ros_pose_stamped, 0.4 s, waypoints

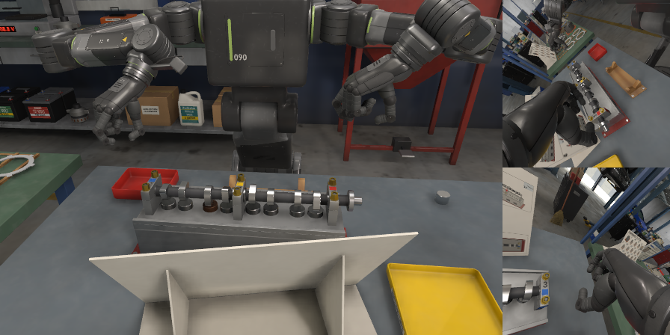R 434 -245 247, 15 -8 -99, 85 -50 17, 22, tips 16 19 107, 17 69 108, 6 44 74, -10 40 66, -21 39 60. L 409 247 298, 0 0 -100, 8 100 0, 25, tips 16 -16 108, 17 -69 108, 6 -43 75, -10 -40 66, -21 -39 60. Base. Camera 1079 128 582, -86 -13 -50, -13 99 -2
right_pose: {position: {x: 0.4335, y: -0.2448, z: 0.2466}, orientation: {x: 0.864, y: 0.496, z: 0.045, w: 0.073}}
right_gripper: {position: 0.0219}
right_thumb: {thumb_x: 0.0164, thumb_y: 0.0193, thumb_z: 0.1071}
right_index: {index_x: 0.0171, index_y: 0.0687, index_z: 0.1078}
right_middle: {middle_x: 0.0062, middle_y: 0.0436, middle_z: 0.0741}
right_ring: {ring_x: -0.0096, ring_y: 0.0397, ring_z: 0.0662}
right_little: {little_x: -0.0211, little_y: 0.0386, little_z: 0.0599}
left_pose: {position: {x: 0.4094, y: 0.2472, z: 0.2978}, orientation: {x: -0.038, y: -0.999, z: 0.001, w: 0.000}}
left_gripper: {position: 0.0249}
left_thumb: {thumb_x: 0.0163, thumb_y: -0.0162, thumb_z: 0.1084}
left_index: {index_x: 0.0173, index_y: -0.0687, index_z: 0.1077}
left_middle: {middle_x: 0.0061, middle_y: -0.0435, middle_z: 0.0745}
left_ring: {ring_x: -0.0099, ring_y: -0.0402, ring_z: 0.0662}
left_little: {little_x: -0.0212, little_y: -0.0389, little_z: 0.0598}
base: {forward: 0.0000, left: 0.0000, turn_left: 0.000}

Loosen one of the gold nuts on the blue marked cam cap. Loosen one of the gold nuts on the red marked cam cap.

right_pose: {position: {x: 0.4289, y: -0.2279, z: 0.2287}, orientation: {x: 0.934, y: 0.354, z: 0.018, w: 0.054}}
right_gripper: {position: 0.0113}
right_thumb: {thumb_x: 0.0168, thumb_y: 0.0231, thumb_z: 0.1063}
right_index: {index_x: 0.0173, index_y: 0.0657, index_z: 0.1077}
right_middle: {middle_x: 0.0062, middle_y: 0.0435, middle_z: 0.0750}
right_ring: {ring_x: -0.0096, ring_y: 0.0407, ring_z: 0.0662}
right_little: {little_x: -0.0211, little_y: 0.0396, little_z: 0.0599}
left_pose: {position: {x: 0.4117, y: 0.2329, z: 0.2673}, orientation: {x: -0.321, y: -0.947, z: 0.002, w: 0.000}}
left_gripper: {position: 0.0089}
left_thumb: {thumb_x: 0.0173, thumb_y: -0.0308, thumb_z: 0.1036}
left_index: {index_x: 0.0196, index_y: -0.0556, index_z: 0.1029}
left_middle: {middle_x: 0.0061, middle_y: -0.0435, middle_z: 0.0715}
left_ring: {ring_x: -0.0099, ring_y: -0.0402, ring_z: 0.0642}
left_little: {little_x: -0.0212, little_y: -0.0389, little_z: 0.0578}
base: {forward: -0.0003, left: -0.0001, turn_left: 0.000}
